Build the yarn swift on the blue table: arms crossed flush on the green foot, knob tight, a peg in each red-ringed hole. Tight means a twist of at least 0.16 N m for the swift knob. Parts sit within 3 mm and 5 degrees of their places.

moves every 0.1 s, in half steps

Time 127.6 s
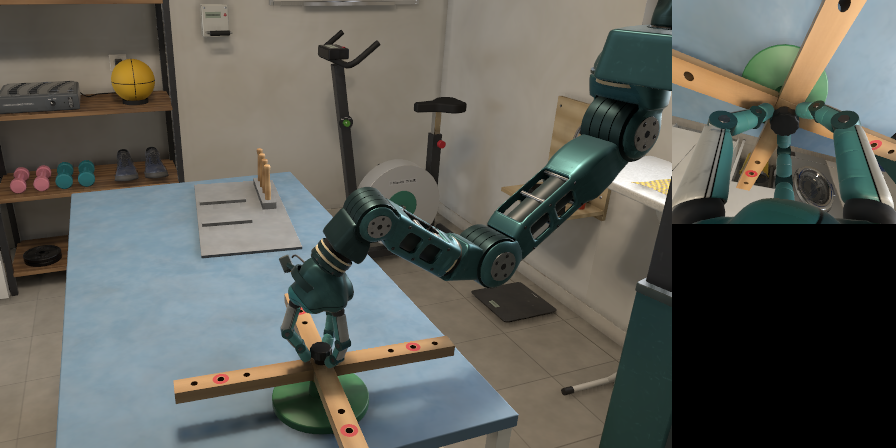C523 R497642453500600500598500518031t500477654i521512653m480512654e566614484

R501502501500566500500t500506497i491495496m510494495
R501502501500596500500t500511495i486492493m516491492
R500500500500608500500t500515493i483490491m519489490
R500500500500610500500t500514494i484491492m517490491
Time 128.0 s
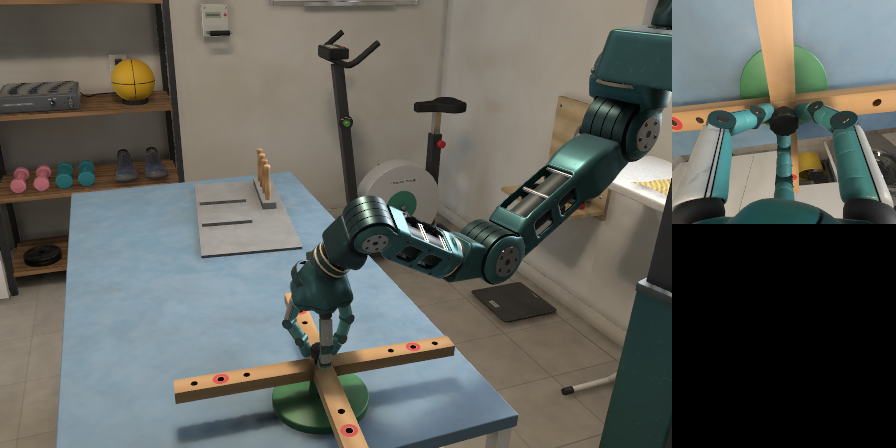C523 R497643453500600499590499457029t500477653i520512652m481511653e565608478

R500500500503600500500t500506498i492496497m508495497
R500498500503582500500t500499500i501500500m499500500
R501498501500536500500t500498500i501501500m499501500
R501500501500480500500t500498500i502501500m498501500
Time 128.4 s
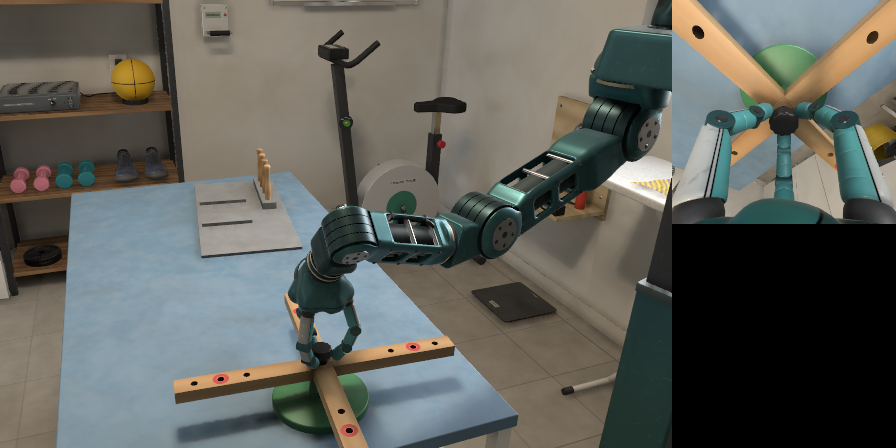C523 R497643453500600500555500416032t500476653i521512653m480512653e561596474

R500500500500434500500t500498500i502501500m498501500
R501500499500404500500t500497500i503502500m497502500
R501500501500392500500t500497500i502501500
R500500503500388500500t500501500i499500500m501500500
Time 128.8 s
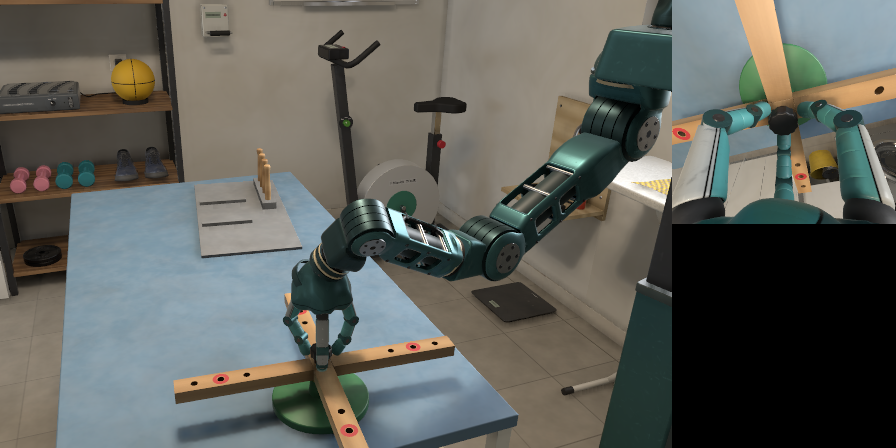C523 R498643453501600500593500464038t500472653i524514653m477513653e566609479

R499500501500400500500t500506500i495497500m506497500
R499500501499420501500
R500500500499464501500t500506500i495497500m506497500
R501500501500520500500t500504498i496497498m505497497
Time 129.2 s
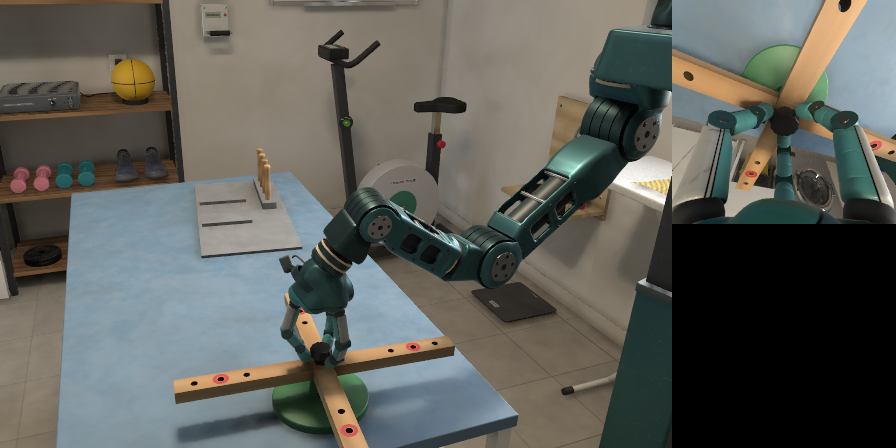C523 R497643453500600500598500518031t500477653i521512653m480512654e567615484

R501500501499566499500t500508496i489494495m512493494
R500502500499596499500t500513493i484491491m517490490
R500500500500610500500t500514494i483490491m518490490
R503498500503612500500i484491492m517490491
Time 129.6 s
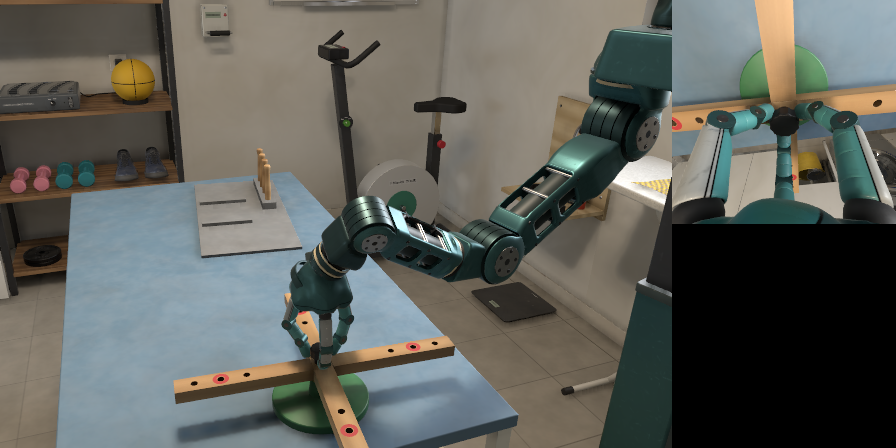C523 R497643453501600499591499458028t500478652i520511652m481511653e565608479

R503498500503600500500t500506498i492496497m508495497
R501498501501582501500t500499500i500500501m500500501
R501498501500536500500i501501500m499501500
R503498500500480500500t500498500i501501500m499501500
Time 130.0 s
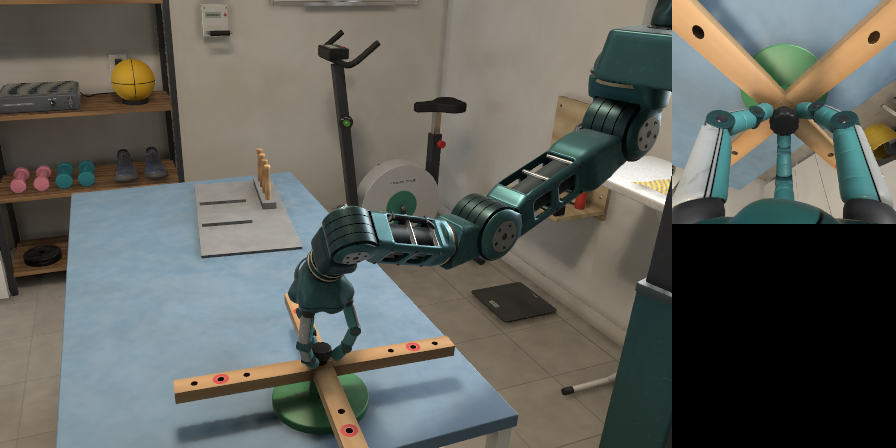C523 R497643453500600500555500416032t500476653i521512653m480512654e561596474

R500500500500434500500t500498500i502501499m498501499
R500500500500404500500t500497500i503502500m497501500
R501500501500392500500i502501500
R501500501500388500500t500501500i499500500m500500499
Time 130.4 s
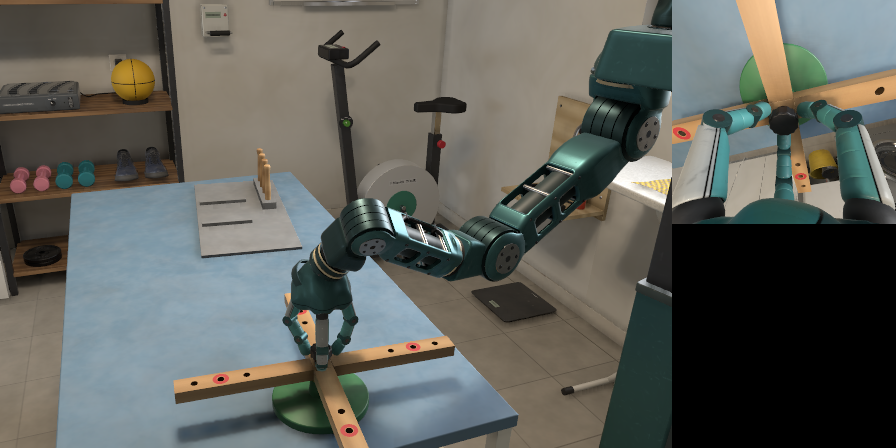C523 R498643453500600500593500464037t500473653i523514653m477513653e566609479

R499500501500400500500t500506500i495497500m506497499
R499500501500420500500
R500500500499466501500t500506500i495497500
R501500501499520501500t500504498i495497498m504498498
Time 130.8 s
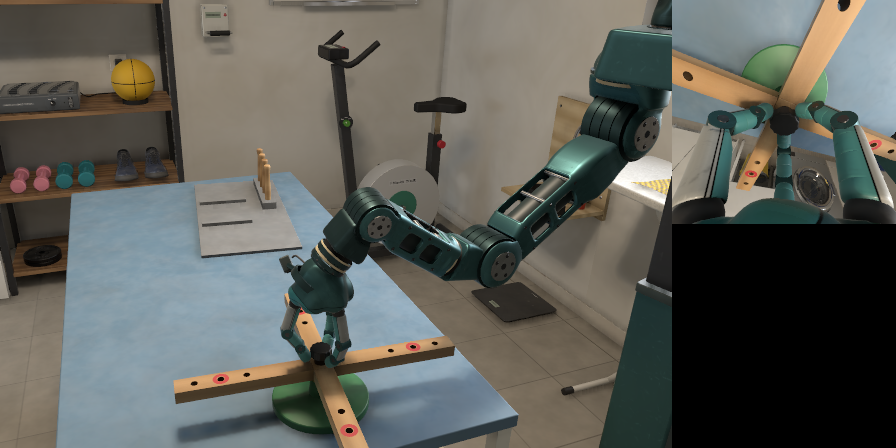C523 R497642453500600500598500518031t500477653i521512653m480512653e566615484

R501502501500566500500t500508496i489494495m510494495
R500502500500594497500t500513493i484491491m516491491
R500500500500608500500t500514493i484491491m516491491
R500500500501612501500t500513494i485491492m515491492
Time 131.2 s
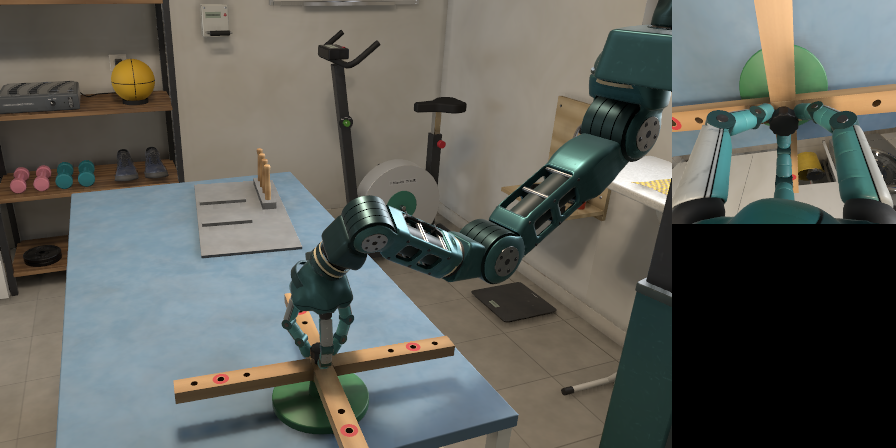C523 R497643453501600499590499457028t500477652i519511652m481511652e565608479

R500498500501600501500t500506498i493496497m507496497
R500498500500580500500t500500501i500500501m500500501
R501498501500536500500t500499500i501501500m499501500
R501500501501480499500t500498500i501501500m498501500
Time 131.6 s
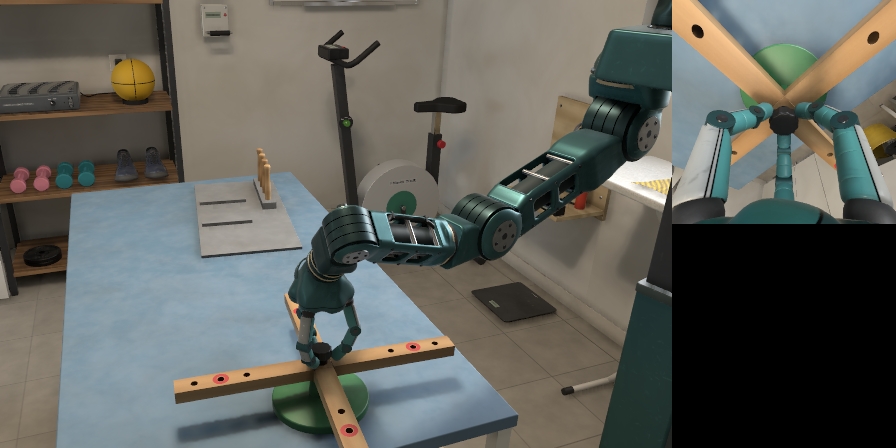C523 R497643453500600500555500416031t500476653i521512653m480512653e561596474

R500502500501434499500t500498499i502501499m498501499
R500500500500404500500t500497500i503502500m498501500
R500500500499392501500i502501500m498501500
R501500501499390501500t500501500i500500501m500500501
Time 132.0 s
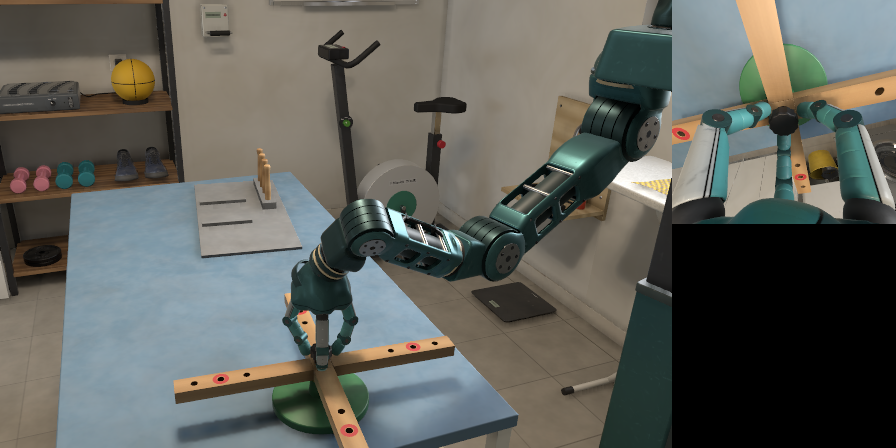C523 R497643453500600500593500464037t500473653i523513652m478513652e566609479

R500498503500402500500t500505500i496498500m504498500
R499498501500418500500i495497500
R500500500500464500500t500505500i495497500m505497500
R501502501500520500500t500502499i498499499m502499499
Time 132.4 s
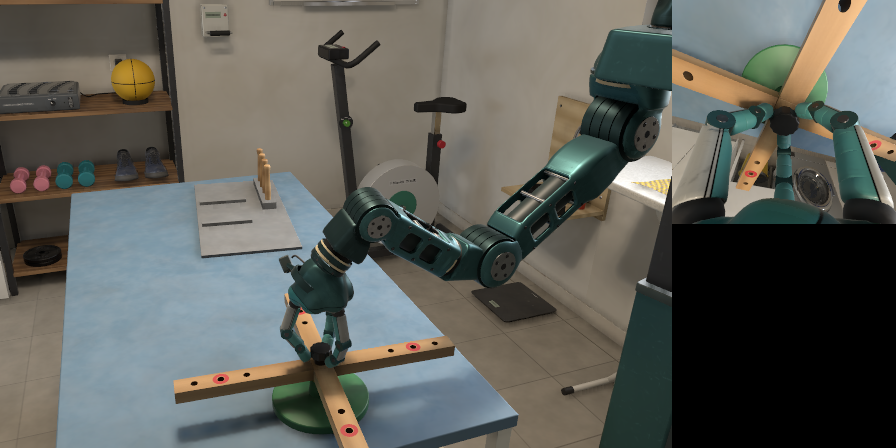C523 R497643453500600501598500518031t500477653i521512653m480512653e566614484

R501502501500566500500t500506497i492495496m508495496
R500502500500594500500t500510496i488493494m512493494
R500502500500608500500t500512495i486492493m514492493
R501500499500612500500t500513495i484491492m515491492
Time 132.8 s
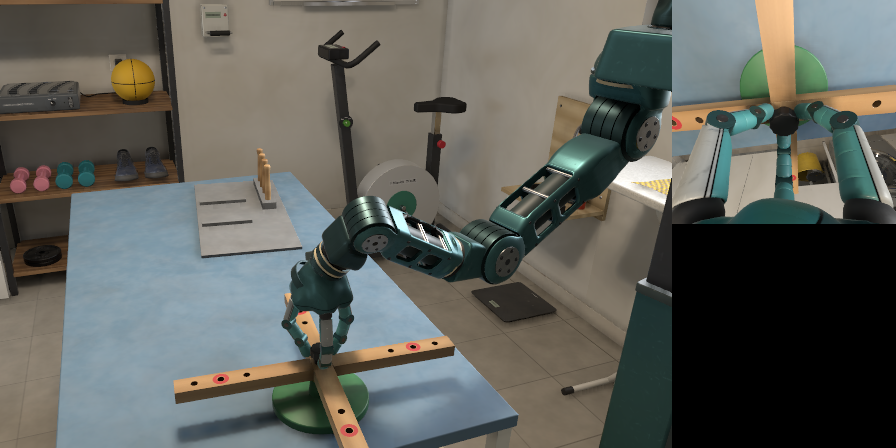C523 R497643453500600500591499458029t500477652i520511652m481511652e565608479

R501500499501602501500m516491492
R500500500501582501500
R501500501500552500500
R501498501500522500500t500511495i486492493m513492493
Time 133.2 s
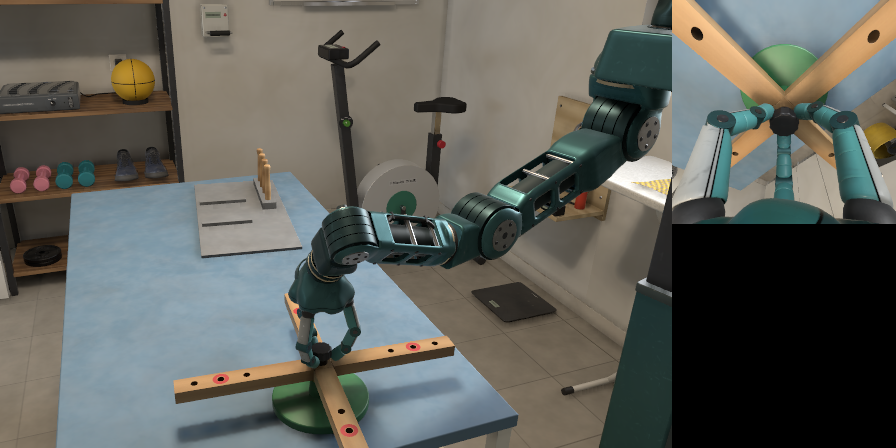C523 R497643453500600500551500414028t500478652i520511652m481511652e561595474

Rt500509496i489493495m511494495
Ri488493494m512493494
Ri489493495m511493495
hold
Rt500506498i492495497m508495497
R500500500t500502499i498499499m502499499
